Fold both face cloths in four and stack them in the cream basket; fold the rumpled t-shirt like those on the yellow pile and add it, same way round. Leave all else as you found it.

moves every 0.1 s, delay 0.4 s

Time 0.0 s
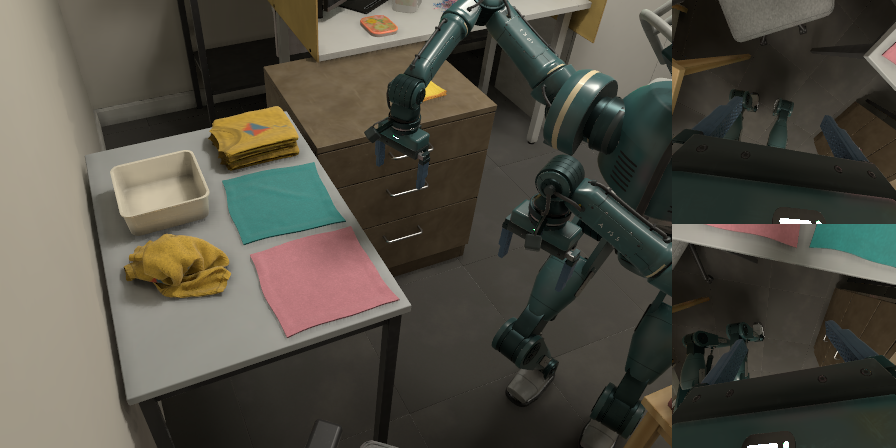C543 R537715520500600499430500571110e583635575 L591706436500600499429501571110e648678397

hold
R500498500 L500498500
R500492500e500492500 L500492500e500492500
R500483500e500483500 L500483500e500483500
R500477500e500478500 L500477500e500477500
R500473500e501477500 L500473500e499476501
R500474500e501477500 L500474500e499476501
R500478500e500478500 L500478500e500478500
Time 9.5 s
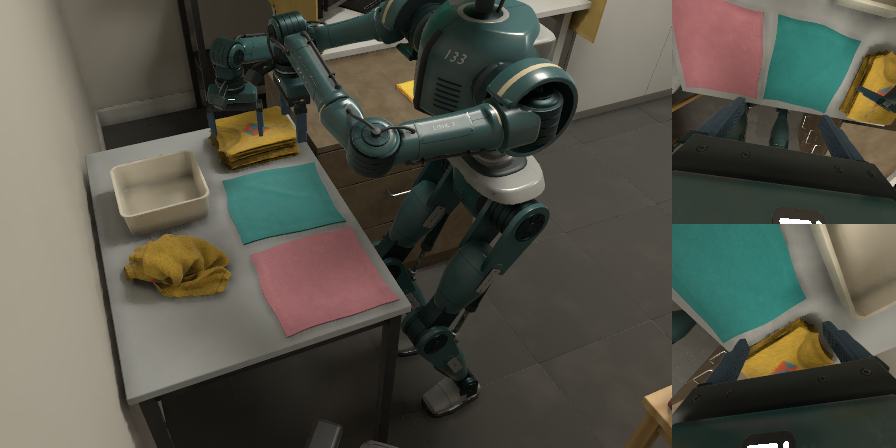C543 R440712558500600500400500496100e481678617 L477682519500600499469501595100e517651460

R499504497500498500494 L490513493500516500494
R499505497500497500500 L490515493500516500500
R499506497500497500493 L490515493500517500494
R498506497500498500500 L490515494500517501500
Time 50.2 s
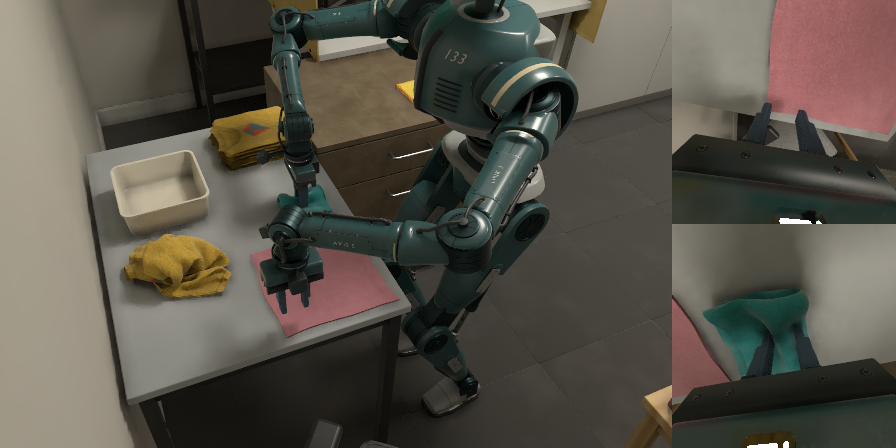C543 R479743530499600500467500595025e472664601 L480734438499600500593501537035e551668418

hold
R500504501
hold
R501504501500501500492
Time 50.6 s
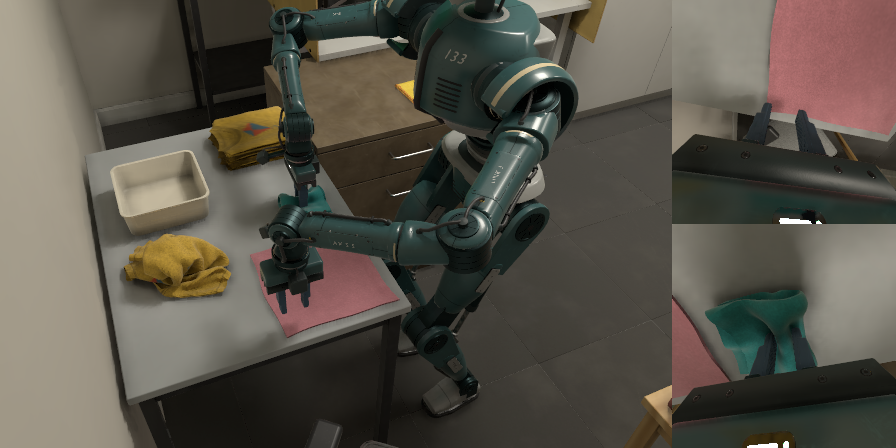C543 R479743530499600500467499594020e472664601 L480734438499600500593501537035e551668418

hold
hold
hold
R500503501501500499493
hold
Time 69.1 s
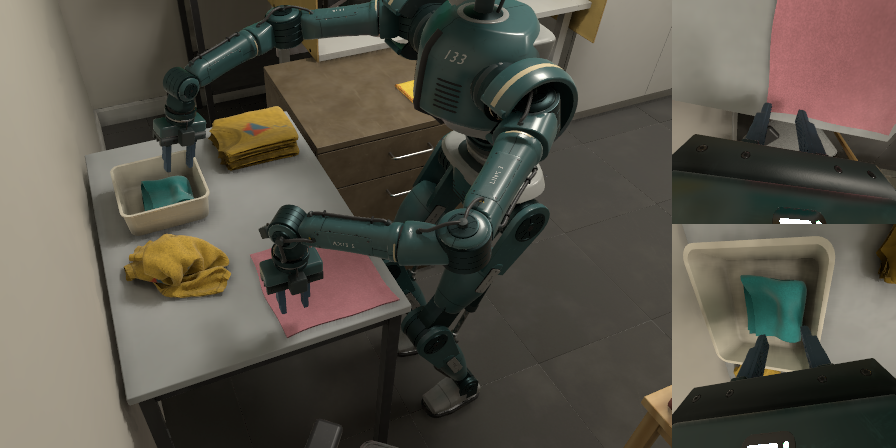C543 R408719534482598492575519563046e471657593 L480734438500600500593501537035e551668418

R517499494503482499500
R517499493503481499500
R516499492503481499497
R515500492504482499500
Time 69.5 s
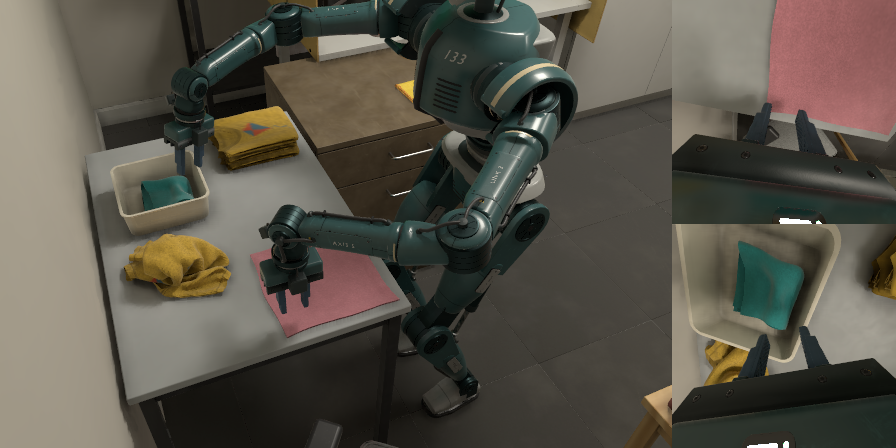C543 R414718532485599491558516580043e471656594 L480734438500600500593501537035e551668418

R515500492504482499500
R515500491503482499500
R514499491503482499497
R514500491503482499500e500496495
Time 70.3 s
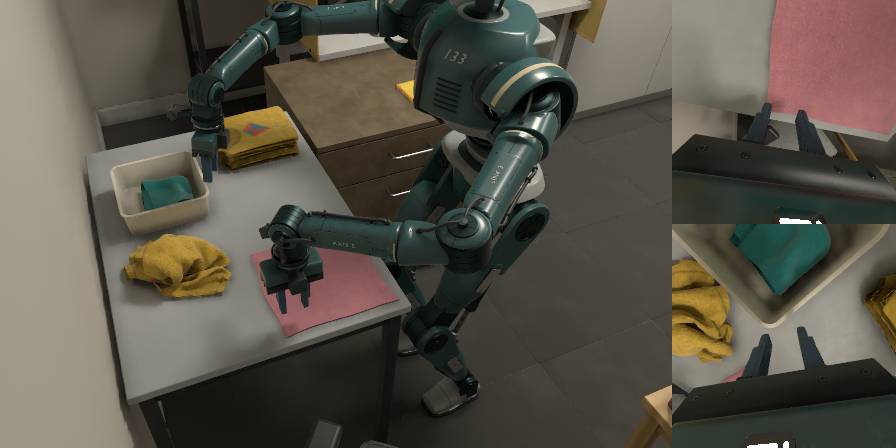C543 R428718525491599495507506600037e470656592 L480734438500600500593501537035e551668419

R513500489501481499500
R513501489501482500500
R512502488501482500500
R512503487501481499500
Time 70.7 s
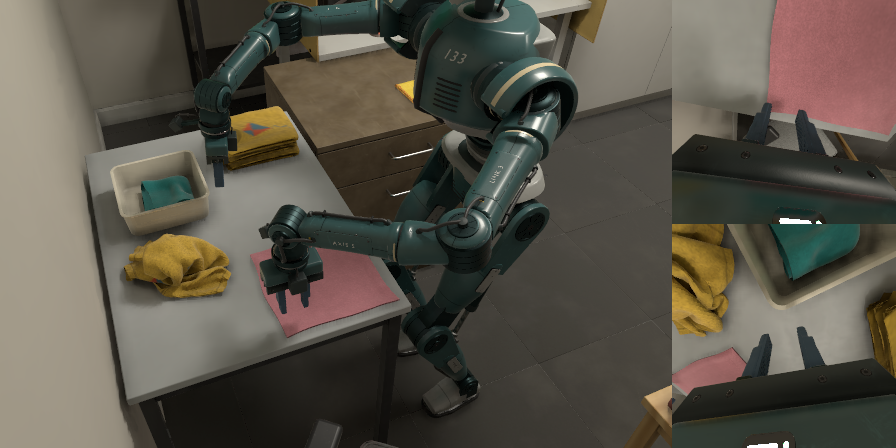C543 R433718520493600497480501598037e470655589 L480734438500600499593501537035e551668419

R512503487501481499500e501500491
R513503487501482500500e501498492
R513503487501482500500e501498491
R513504486501481499500
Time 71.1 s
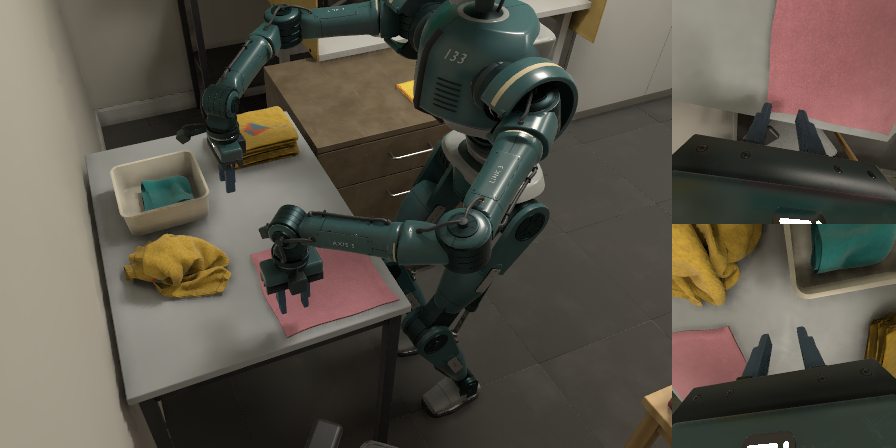C543 R439718515495600497450500587037e470656585 L480734438500600500593501537035e551668419

R512504486501481499500
R512505486501482499500
R511505486500482499500
R511506486500481499500
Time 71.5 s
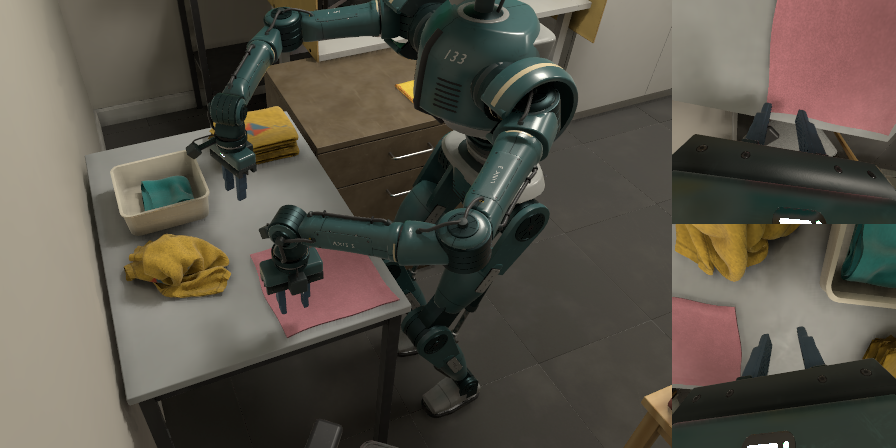C543 R444720510496600497431499572037e471655582 L480734438500600499593501537035e551668419

R511506486501481500500
R511507486501481500500
R510507486501482500500
R509507486501482500500
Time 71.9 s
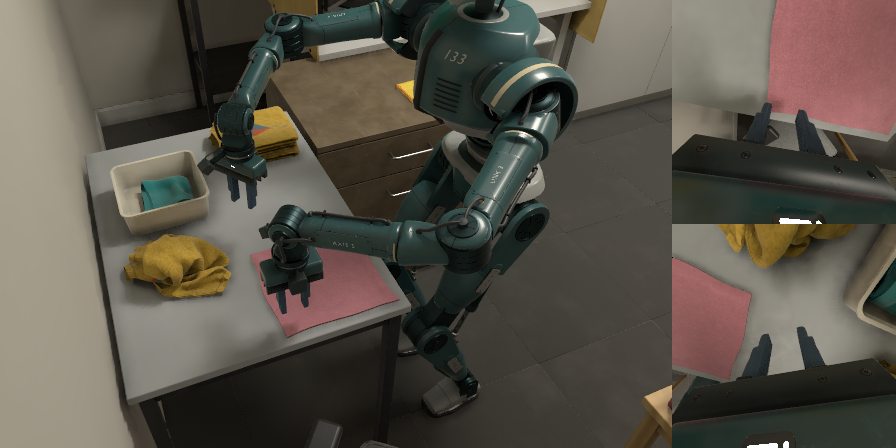C543 R449722504498600498414499551037e471657577 L480734438500600500593501537035e551668418

R509508487501482499500
R508508487501481499500e505502485
R507508486501481500500e506501485
R506509486500483500500e506503485 L500501500
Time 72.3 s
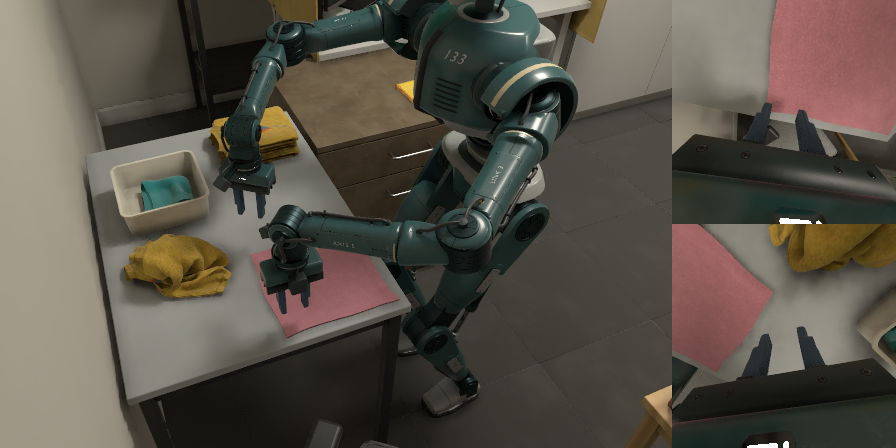C543 R454725497499600499402499521037e473659569 L480734438500600499593501537035e551668418

R506512487500485500500 L500503500
R505515487500487500500 L500508500
R504518487500488500500 L499512500500500499500
R503522487500488500500 L499516500
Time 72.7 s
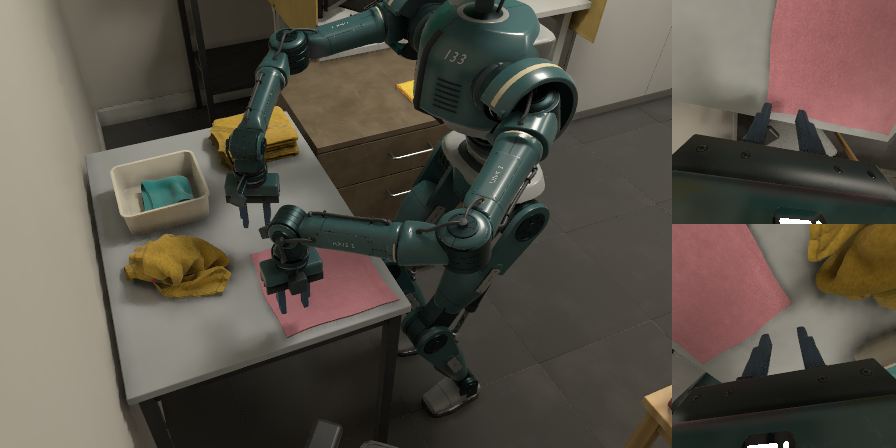C543 R457728491500600500400500493037e476660562 L480734438499600499593501537035e551668419

R502523488500489500500 L498517499
R502519490500492500500 L499515499
R501513493500494501500 L499510499
L499505500
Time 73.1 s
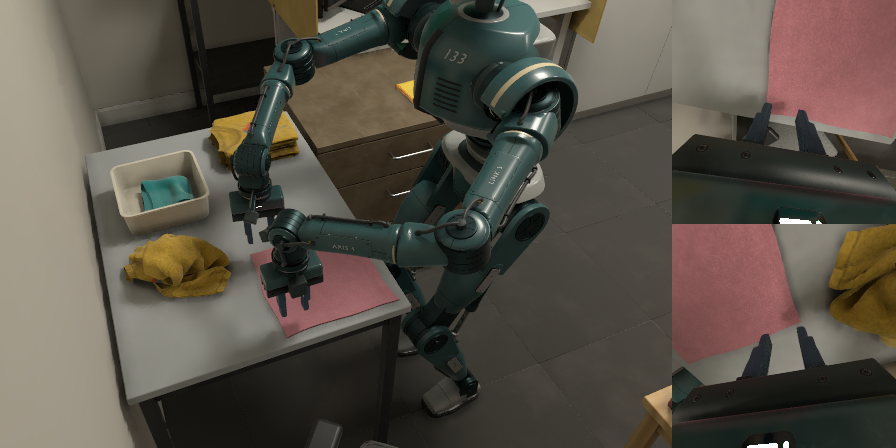C543 R459735485500600500403500474037e479665555 L480737438500600500593500537035e550670420

R500502499
hold
hold
R501500500 L500501500
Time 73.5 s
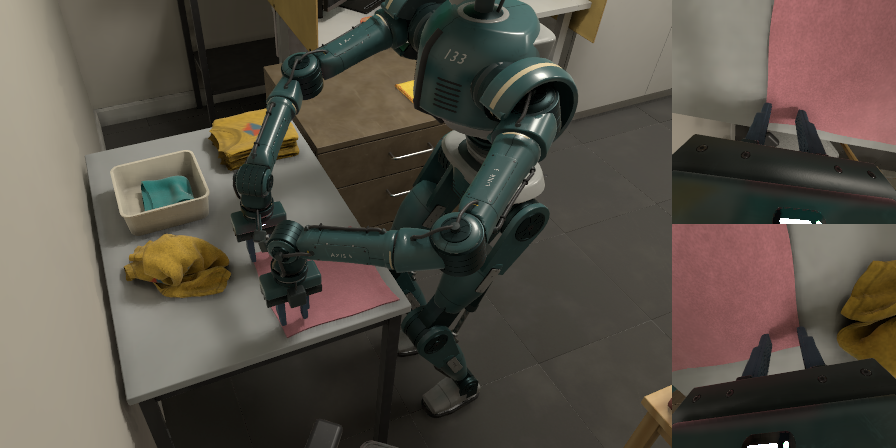C543 R460742482500600500407500463037e483668551 L479743437501600500593500537035e550672421

R502501501 L500502500
R502503501 L500503500
R501504501 L500503500
R501503500 L500504500
R500503500 L500504501
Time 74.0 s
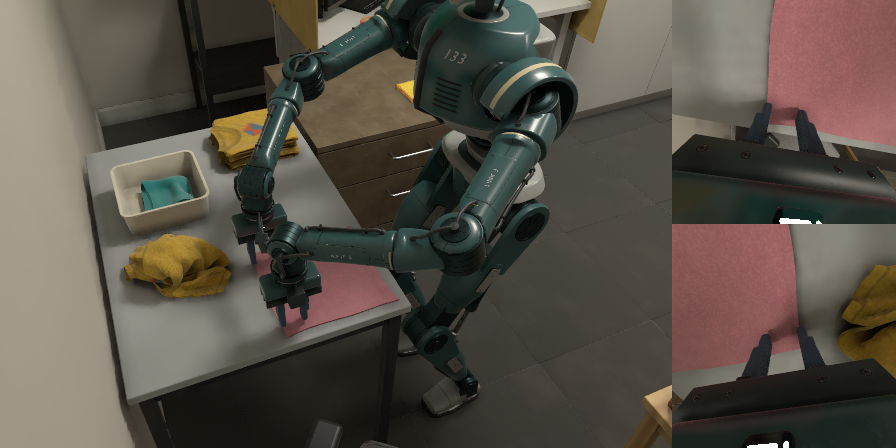C543 R460743481499600500407500463037e483669551 L479743437500600499593500537035e550672421

R500503500500500499493 L500504501501500500495
L500504500
R500501500500500500500 L500504500
R500502500 L501504500
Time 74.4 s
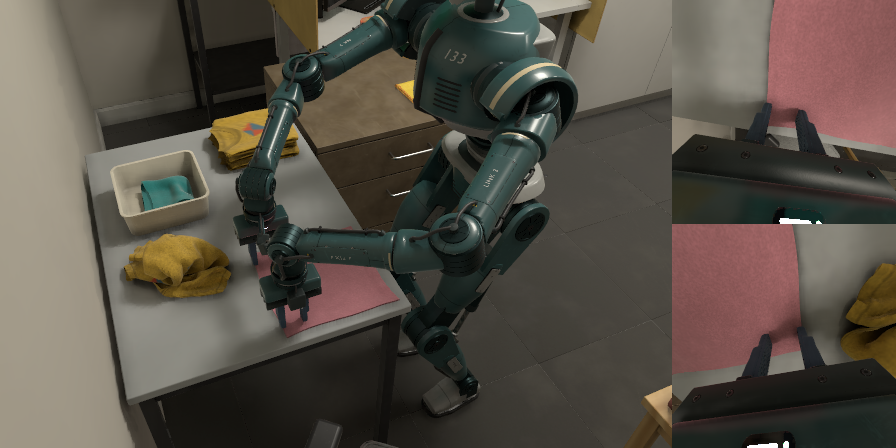C543 R461744482499600500407500463037e483669551 L479745437500600499593500537035e550673421

R500503500500500500495 L501504500500500500495
hold
R500503500
hold
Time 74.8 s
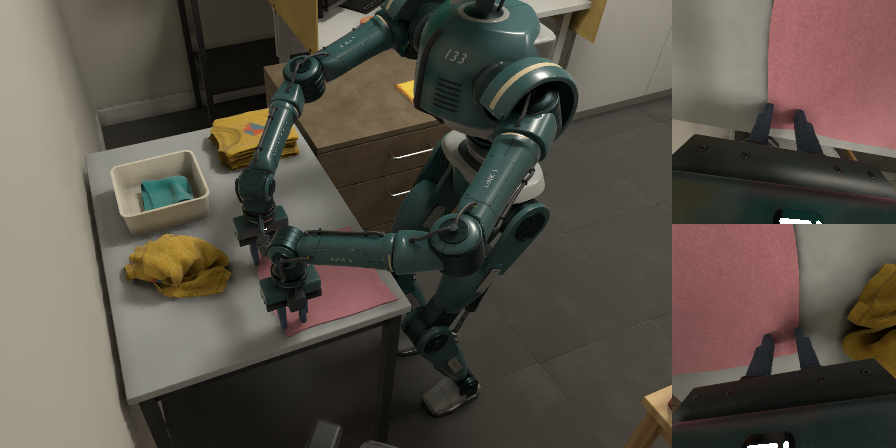C543 R461745482500600500407500463030e483670551 L479746438500600500593500537030e550673421

R500503500500500500495 L500504499500500499495
hold
hold
hold
L501503499
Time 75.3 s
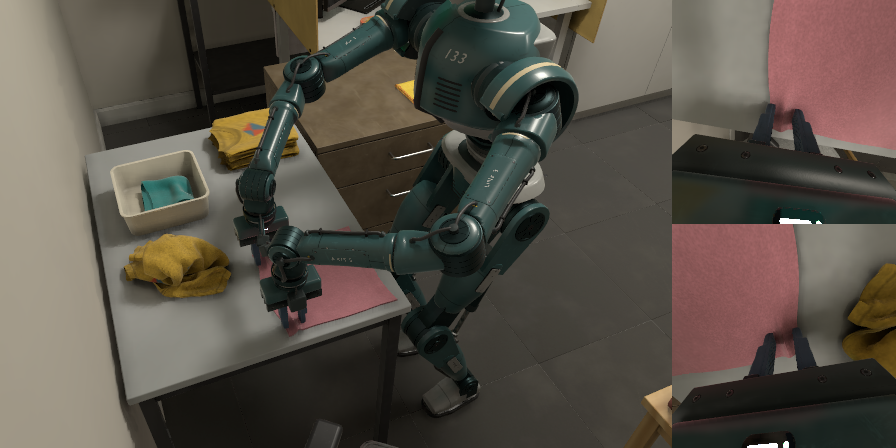C543 R461745482500600500407500463021e483670551 L479746438500600500593500537021e550674422

hold
hold
L500504499
hold
hold
R499503500
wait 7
R499504500
hold
R499503500
hold
hold
L501504499
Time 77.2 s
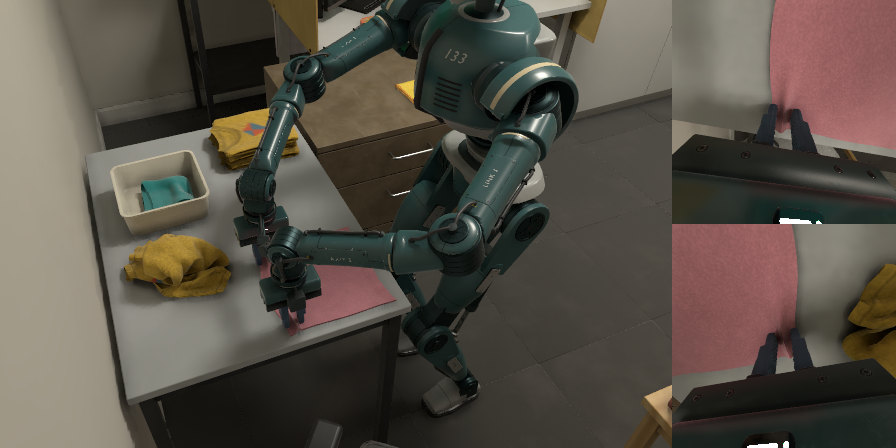C543 R461745482500600500407500463020e483670551 L479746438500600500593500537020e549674422

hold
hold
hold
hold
hold
hold
L501505499
hold
hold
L501504499
hold
hold
hold
hold
hold
hold
L501505499
hold
hold
L501504499
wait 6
R499504500500500500495 L501505499500500500494
hold
R500503500
hold
R500504500500500500495 L501504499500500499495
hold
hold
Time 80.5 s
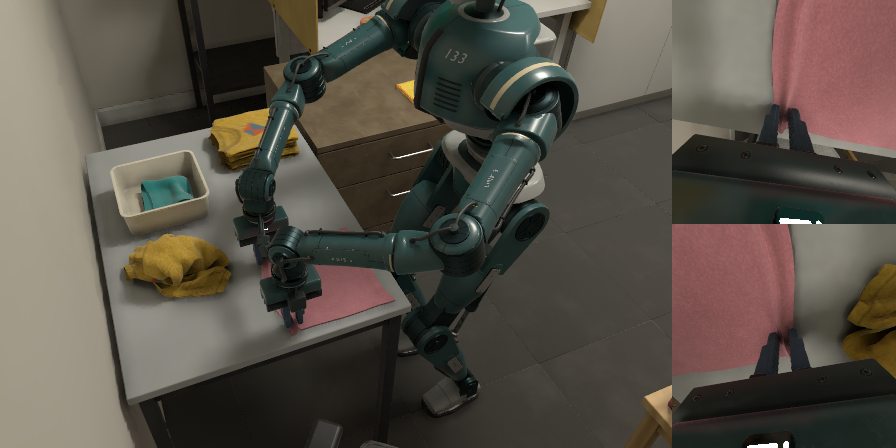C543 R461745482500600500407500463015e483670551 L479746438500600500593500537015e550674421

R499503501
R499503501500500500497 L500504500499500500497
R499503500500500500497
R500503500 L501505500500500500500
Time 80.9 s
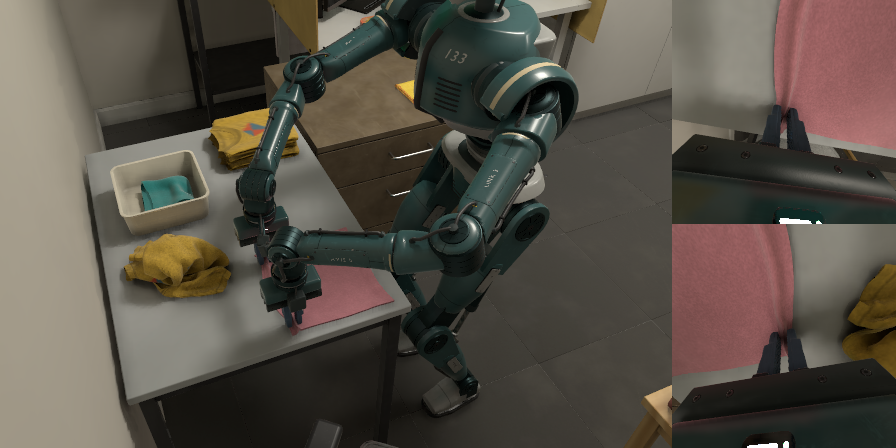C543 R461745482500600500407500463011e483670551 L479746438500600500593499537010e550674422

hold
L501504499
hold
R500504500
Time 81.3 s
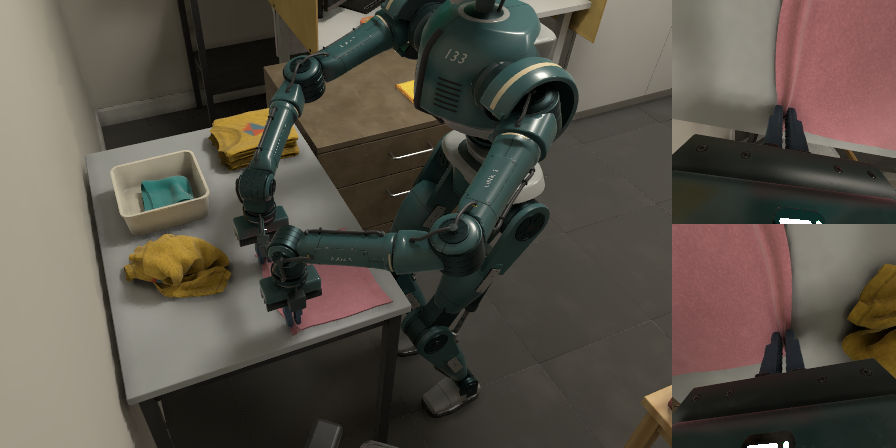C543 R461745482500600500407500463007e483670551 L479746438500600500593500537006e550674422

hold
R500503500
hold
hold
hold
hold
hold
hold
hold
R500504500
hold
R500503500
hold
hold
hold
hold
hold
hold
R500504500
hold
R500503500
hold
hold
hold
hold
hold
R500504500
hold
R500503500
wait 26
R501499501500500501500 L502500500499500500500
R502495501500500502500 L503494501499500502500
R505489502499500503500 L505487502499500503500
R507484503498500504495 L506482502498500504500
R507482504498500505500 L508482503498500504500
